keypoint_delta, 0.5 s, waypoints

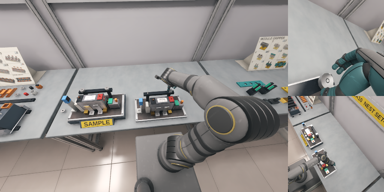R 188 500 444, -1 100 1, 74 0 67, 42, tips 13 12 105, 18 67 106, 3 67 105. Base. Head -6 53. Camera 633, 0 80 61, 100 0 0

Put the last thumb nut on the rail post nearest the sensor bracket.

R500490501496501496503501502t500500500i500500500m500500500
